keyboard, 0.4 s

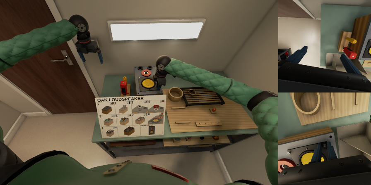R 138 589 522, 0 100 0, 9 0 -100, 19. L -301 425 610, 0 100 0, 99 0 -13, 110. Base. Camera 781, 0 78 63, 100 0 0

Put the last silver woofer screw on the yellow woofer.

R> d26 r18 s12 L> a1
